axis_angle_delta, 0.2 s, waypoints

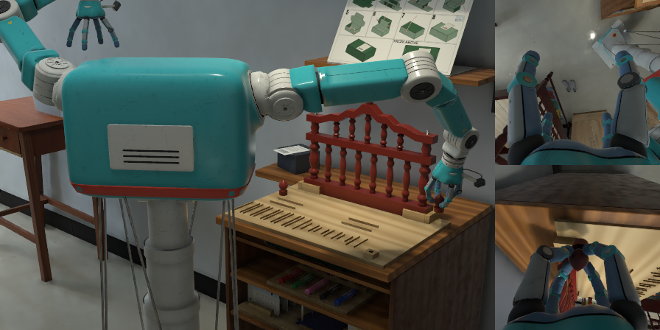R 297 -709 96, 28 13 -95, -20 98 8, 25, tips 0 -17 123, 19 0 123, 0 21 123, -18 0 123. L 439 312 505, 0 0 -100, 0 -100 0, 126, tips 0 73 123, 73 0 123, 0 -73 123, -73 0 123. Base. Camera -1501 -368 746, 95 11 -30, 11 -99 -1

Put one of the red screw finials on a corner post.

right position: -0.2 -0.1 0.5; rotation: 0.09 0.03 1.00 0.5; gripper: 1.0; thumb: 0.0 1.1 -0.5; index: -1.5 0.0 -0.7; middle: 0.0 -1.6 -0.7; ring: 1.3 0.0 -0.6
left position: 0.0 0.0 0.0
base: 0.0 0.0 0.0
